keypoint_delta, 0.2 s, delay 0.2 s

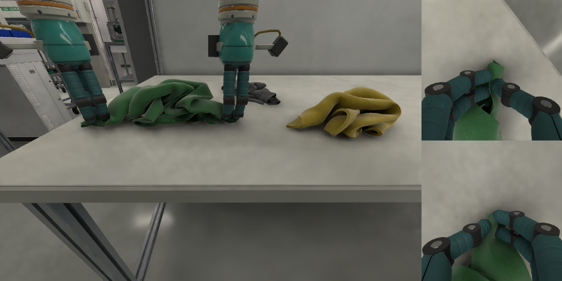R 42 117 299, 0 100 0, 2 0 -100, 1, tips 0 -8 143, 12 9 145, -12 10 144. L -229 115 280, 0 100 1, -69 -1 72, 0, tips 0 7 143, 12 -8 144, -12 -9 145. Base. Head 0 32. Camera 934, 0 53 85, 100 0 0

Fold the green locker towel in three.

R500488500500500495500500504t500525485i500481491m500479490 L500489502500500499500500498t500476484i500520490m500520490 B500500500
